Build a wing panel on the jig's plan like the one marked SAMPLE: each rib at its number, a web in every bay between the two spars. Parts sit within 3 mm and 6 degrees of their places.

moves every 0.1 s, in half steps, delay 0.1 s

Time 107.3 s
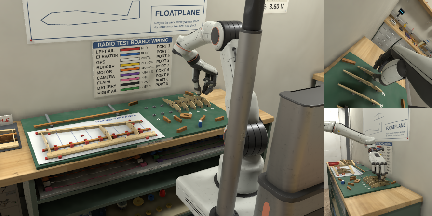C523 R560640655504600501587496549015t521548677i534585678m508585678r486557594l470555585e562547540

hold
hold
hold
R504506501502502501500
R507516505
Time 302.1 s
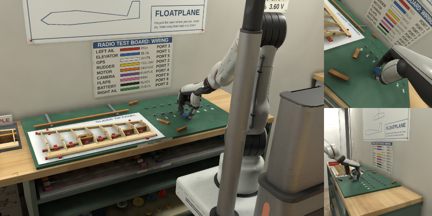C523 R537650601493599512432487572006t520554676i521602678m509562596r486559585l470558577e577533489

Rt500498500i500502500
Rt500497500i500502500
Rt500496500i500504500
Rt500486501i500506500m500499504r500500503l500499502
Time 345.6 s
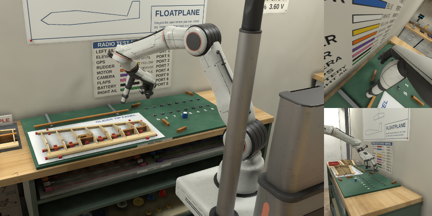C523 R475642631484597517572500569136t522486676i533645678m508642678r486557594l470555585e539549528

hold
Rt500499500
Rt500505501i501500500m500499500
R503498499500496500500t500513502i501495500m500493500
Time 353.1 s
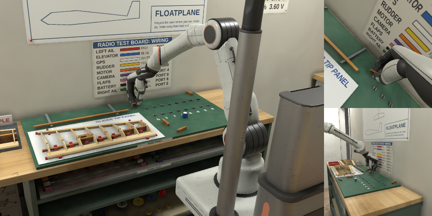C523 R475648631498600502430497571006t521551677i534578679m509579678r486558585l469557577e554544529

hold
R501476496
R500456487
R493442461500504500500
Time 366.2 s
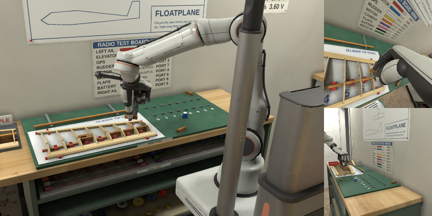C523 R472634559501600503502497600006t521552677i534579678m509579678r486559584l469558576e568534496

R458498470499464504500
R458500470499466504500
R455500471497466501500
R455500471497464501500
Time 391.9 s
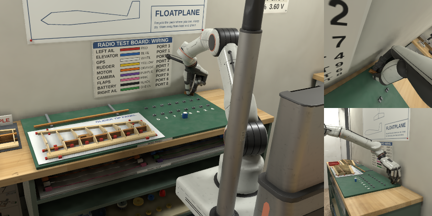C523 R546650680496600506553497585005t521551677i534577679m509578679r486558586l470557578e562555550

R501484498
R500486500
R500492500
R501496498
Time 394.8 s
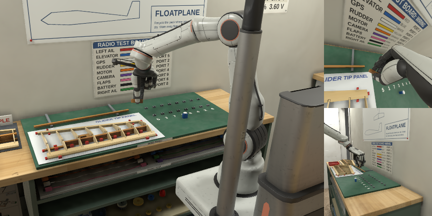C523 R476633599494600506503494600005t521551677i534577679m509578679r485559584l469558576e562535505

R432500418498482499500
R430498417498482499500
R430500417497482501500m499496498
R434500419497482501500
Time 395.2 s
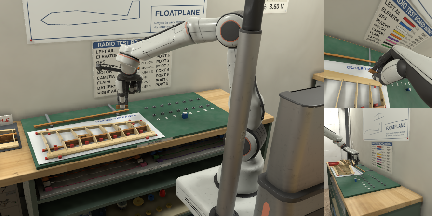C523 R460633581495600505490494599005t521551677i534577679m509578679r485559584l469558576e559535502

R434500419497482501500
R432500418497482501500
R432500418497482501500
R430500417497482501500
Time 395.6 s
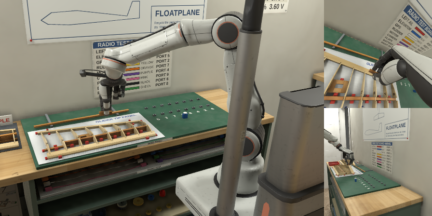C523 R445633563495600504477495597005t521551677i534577679m509578678r485559584l469558576e554536501

R432498418497482501500
R431498420497482501500
R430498417499484502500
R432500418499484502500
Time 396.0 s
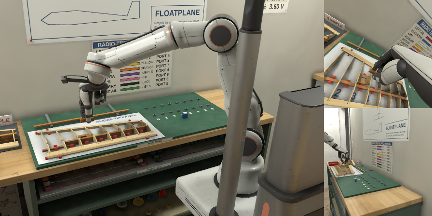C523 R429633545495600504465495594005t521551677i534577679m509578678r485559584l469558576e546539498

R434502419497488501500
R433504421497490501500
R437514426499492502500
R448520437
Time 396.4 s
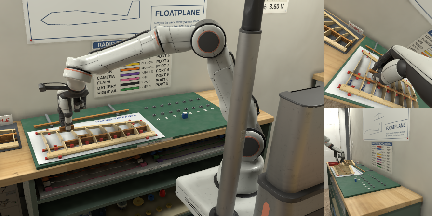C523 R415635528495600503458495591005t521551677i534577679m509578678r485559584l469558576e536543495

R466524458
R485522482
R498514495
hold
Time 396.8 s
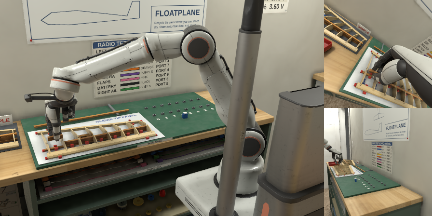C523 R409640522494600503458495590005t521551677i534577679m509578678r485559584l469558576e531546493

hold
hold
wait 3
R504498501
hold
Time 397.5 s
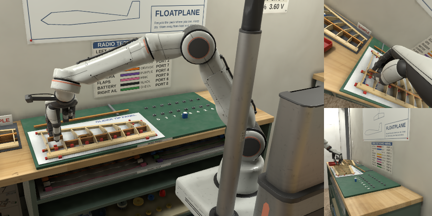C523 R409639522494600502458495590005t521551677i534577679m509578678r485559584l469558576e531546494

hold
hold
R502500501
R500504500498498499500
R498508499498496499500
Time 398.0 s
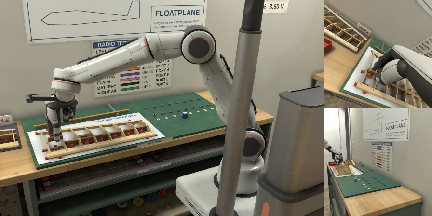C523 R409640522494600502457496590005t521551677i534577679m509578678r485559584l469558576e531546494

R500508500
R502508501
R502508501
R503508499
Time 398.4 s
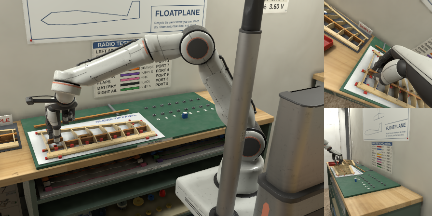C523 R409643522494600502456496590005t521551677i534577679m509578678r485559584l469558576e530546494

R503508499
R503510499
R502510501
R502508501
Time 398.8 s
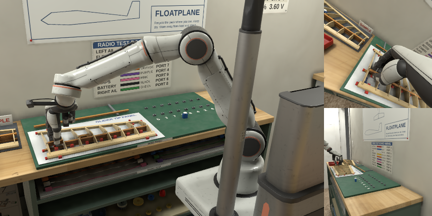C523 R409645522494600502456496590005t521551677i534577679m509578678r485559584l469558576e529547494

R502508501
R503508499
hold
hold
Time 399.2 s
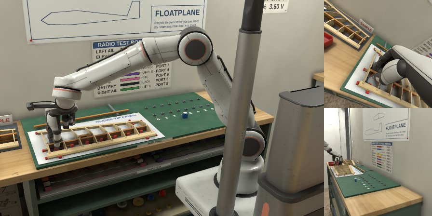C523 R409647522494600502456496590005t521551677i534577679m509578678r485559584l469558576e529547494

R502498501
hold
Rt501504499i499497499m500498499
Rt500501500i500499500m500499500
R502496501t500499500i500501500m500501500
R502494501t500499500i500502500m500502500
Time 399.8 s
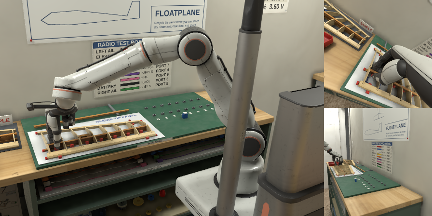C523 R409647522494600502456496590007t521550677i535577679m509578679r485559584l469558576e529547494

R503492499t500498500i500503500m500502500
R503488499t500498500i500503500m500503500
R504480501t500494500i500509500m500508500r500499502l500499502
R505462504i499509499r500498504l501498504
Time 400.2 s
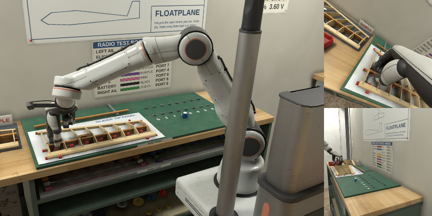C523 R409645522494600502456496590012t521547677i535580679m509581679r485559584l469558576e530546494

R516446510t500498499r501497505l501498505
R544444526r501498504l501499505
R571458545t500501500r500500503l501499504
R584474556500502500500m500500499r500500503
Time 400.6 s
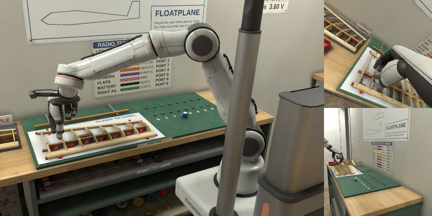C523 R418634528494600502456496590023t521544676i534589678m509588679r486556590l470556583e540541495

R590486558i500499500l500500502
R592494558499502497500r500501502l500500501
R590498558r500501502
R590500558501504498500
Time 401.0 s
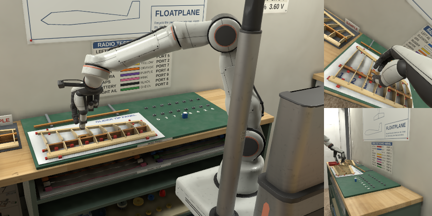C523 R435632539494600501457496590022t521544677i534588678m509588678r486556592l469556584e556535497

R592498558
R591496560501502496500
R589498560501502496500
R590498558501504496500
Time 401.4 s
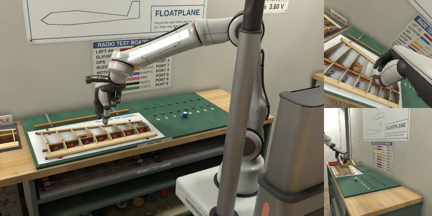C523 R454632552495600501458497591022t521544677i534588678m509588678r486557593l470555585e571533495

R590498558
R589498560501502498500
R591498560501502498500
R590498558501504498500
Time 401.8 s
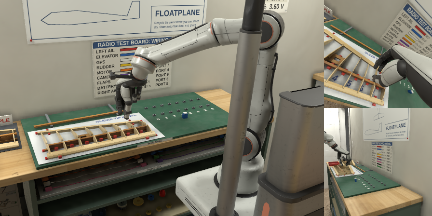C523 R474632565496600501459497591022t521544677i534588678m509588678r486557593l470555585e582533491

R592498558
R591498560501502496500
R589498560503504497500
R589498560
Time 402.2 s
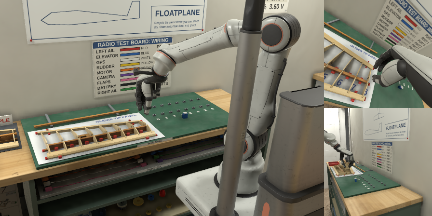C523 R496632579497600501461498592022t521544677i534588678m509588678r486557593l470555585e587534484

R589498560501502496500
R591498560501502496500
R591500560501504496500
R591502560
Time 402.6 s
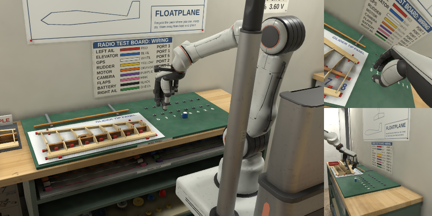C523 R513632590498600501462498592022t521544677i534588678m509588678r486557593l470555585e585534480

R587510559
R579526552503502497500
R564538540
R538538524
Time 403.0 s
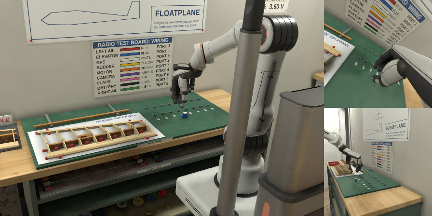C523 R531636602498600501463499593022t521544677i534588678m509588678r486557593l470555585e580534483

R517530511
hold
hold
R500500500
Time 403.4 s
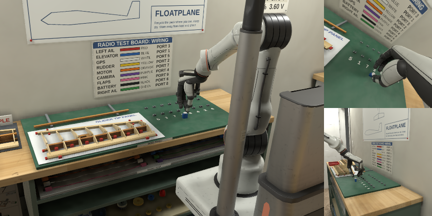C523 R535641604499600502463498593022t521544677i534588678m509588678r486557593l470555585e579533485

R500500500500502500500
hold
hold
R503510499
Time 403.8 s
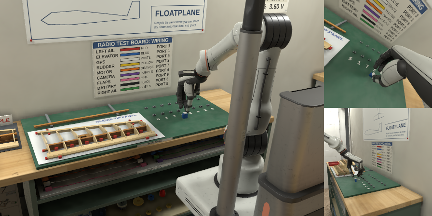C523 R534641604499600502464498593022t521544677i534588678m509588678r486557593l470555585e579533486

R503520497501498498500
R502524494
R501522498
R500522500
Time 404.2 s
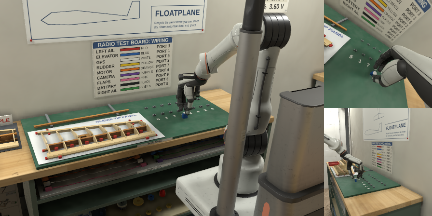C523 R535646604500600502463498593022t521544677i534588678m509588678r486557593l470555585e579533488

R503520499
R501512498
hold
hold
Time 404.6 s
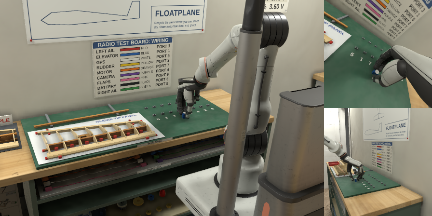C523 R535649604500600502463498593022t521544677i534588678m509588678r486557593l470555585e578533489

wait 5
Rt500506500i500496500m500496500
hold
Rt500506500i500495500m500496500
Rt500505500i500495500m500496500
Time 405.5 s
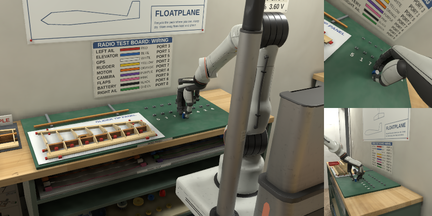C523 R535649604500600502463498593012t521550677i534584678m509584678r486557593l470555585e578533489

Rt500505500i500495500m500496500
Rt500500499i500499500m500495500
Rt500504498i500499499m500499499
Rt501507498i499498499r500501496l501501496
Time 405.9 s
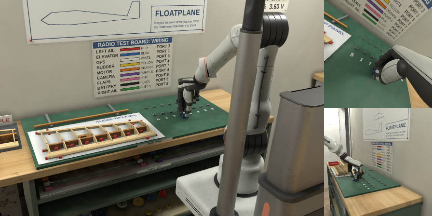C523 R535649604500600502463498593010t521550677i534582678m509581678r486557593l470555585e578533489

Rr500500496
Rm500498499r500500496
R500498500t500504499r499500496l500500497
R500494500
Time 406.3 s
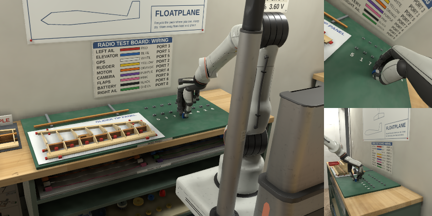C523 R535649604500600502463498593009t522553677i534582678m509583678r486557588l470556580e578533489

R500490500i500496499r500501496l500501497
R501486498
R501488498
Rr499502498l500500498
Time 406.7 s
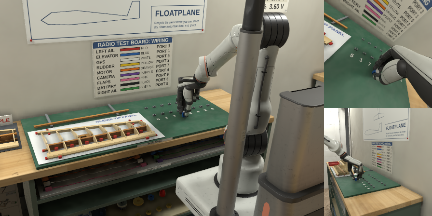C523 R535647604500600502463498593009t521552677i534582678m509583678r486558585l470557577e579533488

hold
hold
R498480499
R491460495
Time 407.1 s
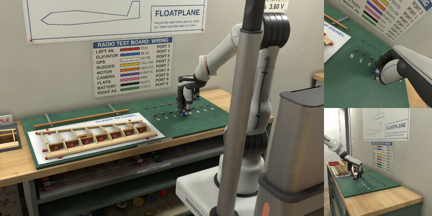C523 R534644604500600502463498593009t521552677i534581678m509583678r486559583l469557576e579533487

R472446484500498500500
R448444468
R428458457500498500500
R416476451500496500500
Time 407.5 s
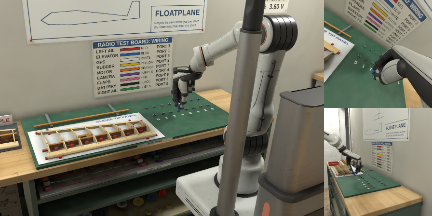C523 R522634596500600503462497593009t521552677i534581678m509583678r486559583l469557576e583534480

R412490449
R411496447497496501500
R410500444497496503500
R411500447499496504500
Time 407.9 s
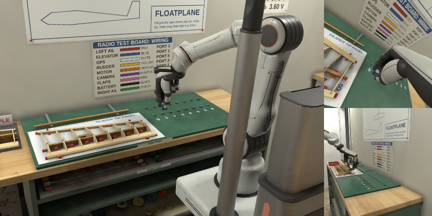C523 R505633587500600503460497592009t521552677i534581678m509583678r486559583l469557576e586534483

R413502447499494502500
R413502447
R413500445497496503500
R411500445497496503500
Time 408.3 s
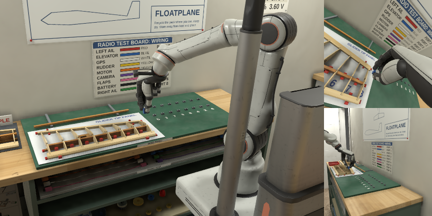C523 R483633574499600503458497591009t521552677i534581678m509583678r486559583l469557576e583533489

R413500447499496502500
R412502449499494502500
R415500448
R415500448499496504500t502505499
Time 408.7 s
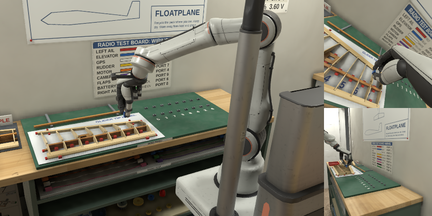C523 R463633562499600504456496590009t521552677i534581678m509583678r486559583l469557576e573533495

R415500448499496504500
R413500447
R415500448499496502500
R416504451499496502500
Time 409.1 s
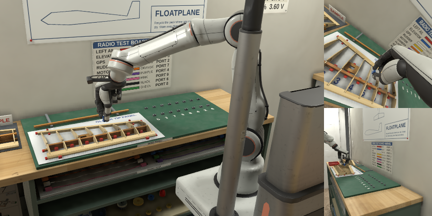C523 R445633552498600504454496589009t522552677i534582678m509582678r486559583l469557576e560535498

R423512455
R432520459499498504500
R457524472
R479522486499498502500
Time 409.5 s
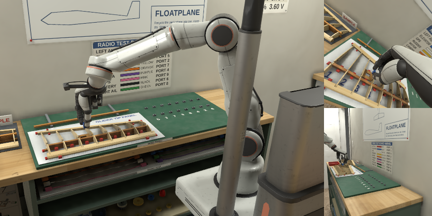C523 R430638543498600503453496588009t522552677i534582678m509582678r486559583l469557576e548538499

R495512496
hold
hold
hold
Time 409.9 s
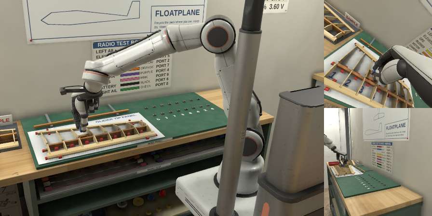C523 R429639543497600503452496588009t522552677i534582678m509582678r486559583l469557576e547538499

hold
hold
hold
R504498501
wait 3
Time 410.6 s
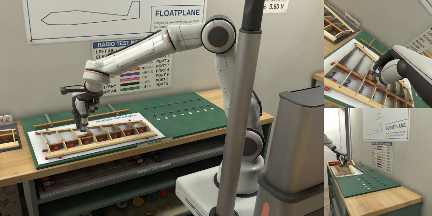C523 R430639543497600503452496588009t522552677i534582678m509582678r486559583l469557576e547538499

R503508499501500503500
R503518497502500505500
R503522497
R503518497
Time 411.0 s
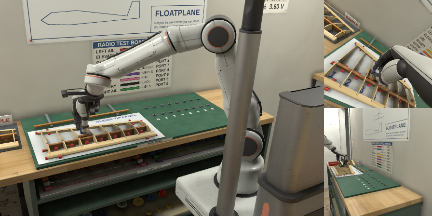C523 R430643543495600504452494588009t522552677i534582678m509582678r486559583l469557576e546539499

R503510499
hold
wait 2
R504500501
R504502501
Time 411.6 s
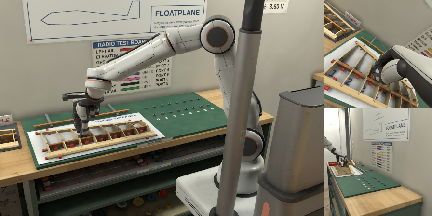C523 R430644543495600504452494588009t522552677i534582678m509582678r486559583l469557576e546539499

R502504501
R502504501
R502504501t500505498
R503504499
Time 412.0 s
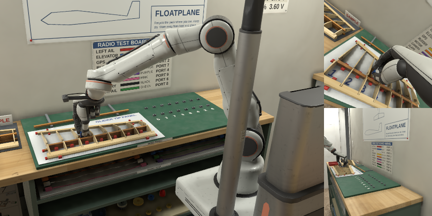C523 R430646543495600504452494588009t522552677i534582678m509582678r486559583l469557576e545539499

hold
hold
R502498501
hold
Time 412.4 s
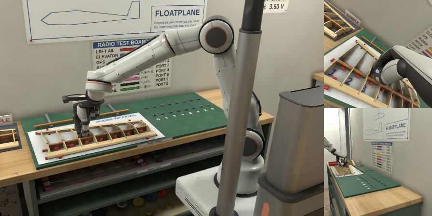C523 R430646543495600504452494588009t521552676i534581678m509582678r486559583l469557576e545539499

hold
hold
R503500499
R503502499
R502504501
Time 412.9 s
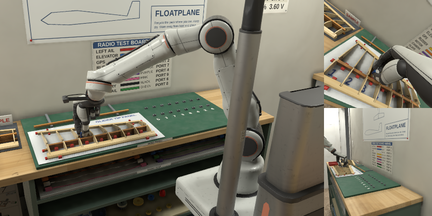C523 R430646543495600504452494588008t521552676i534581678m509582678r486559583l469557576e545539499

hold
R502498501
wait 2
R503498499
hold
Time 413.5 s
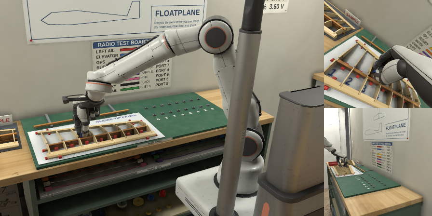C523 R430647543495600504452494588009t521552676i534581678m509582678r486559583l469557576e545539499

hold
Rt501504499i499497499
Rt500502500i500499500m500499500
Rt500499500i500501500m500501500
Rt500499500
